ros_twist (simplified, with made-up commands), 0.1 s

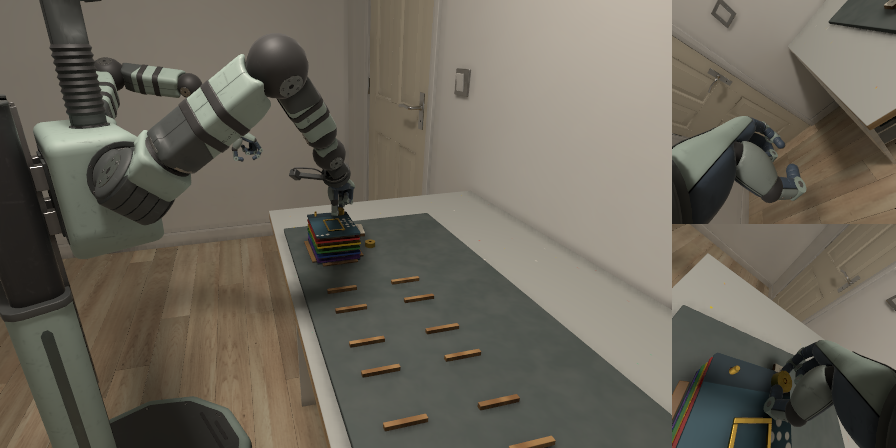R 530 -146 80, 0 1 -100, 82 57 1, 10, tips 14 23 90, 14 54 92, 6 38 52, -9 36 47. L 501 279 136, 0 0 -100, -99 17 -1, 15, tips 14 -20 91, 14 -59 92, 5 -36 62, -8 -34 55. Base. Camera -69 -931 469, 55 74 -39, 79 -61 -2

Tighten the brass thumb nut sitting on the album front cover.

right_twist: {linear: {x: 0.003, y: -0.001, z: -0.001}, angular: {x: 0.00, y: 0.01, z: -0.51}}
right_gripper: {position: 0.000}
right_thumb: {thumb_x: 0.000, thumb_y: 0.000, thumb_z: 0.000}
right_index: {index_x: 0.000, index_y: 0.000, index_z: 0.000}
right_middle: {middle_x: 0.000, middle_y: 0.000, middle_z: 0.000}
right_ring: {ring_x: 0.000, ring_y: 0.000, ring_z: 0.000}
left_twist: {linear: {x: 0.000, y: 0.000, z: 0.000}, angular: {x: 0.00, y: 0.00, z: 0.00}}
left_gripper: {position: 0.015}
left_thumb: {thumb_x: 0.000, thumb_y: 0.000, thumb_z: 0.000}
left_index: {index_x: 0.000, index_y: 0.000, index_z: 0.000}
left_middle: {middle_x: 0.000, middle_y: 0.000, middle_z: 0.000}
left_ring: {ring_x: 0.000, ring_y: 0.000, ring_z: 0.000}
cmd_vel: {linear: {x: 0.000, y: 0.000}, angular: {z: 0.00}}
